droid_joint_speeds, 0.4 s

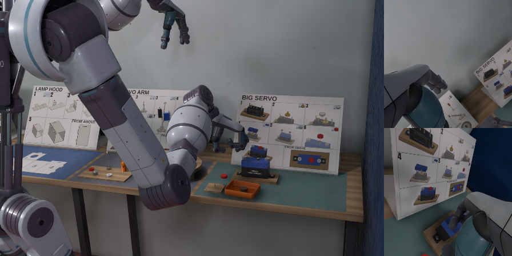R joints 24 18 -14 105 -13 -99 61, 646 -311 103, -1 -1 -100, 61 -79 0, 20, tips 24 30 133, 26 86 135, 9 54 92. L joints 86 15 -58 110 43 -114 69, 636 -95 514, 0 0 -100, -100 0 0, 119, tips 21 14 152, 30 -130 154, 6 -130 154. Torso joints 552. Base. Camera -726 -1016 704, 80 51 -31, 52 -85 -5

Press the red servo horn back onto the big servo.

[-0.17, 0.45, -0.10, 0.09, 0.96, 0.86, -1.02, 0.84, 0.000, 0.000, 0.000, 0.000, 0.000, 0.000, 0.000, 0.000, 0.000, 0.00, 0.00, 0.00, 0.00, 0.00, 0.00, 0.00, 0.00, 0.000, 0.000, 0.000, 0.000, 0.000, 0.000, 0.000, 0.000, 0.000, 0.001, 0.000, 0.000, 0.000]
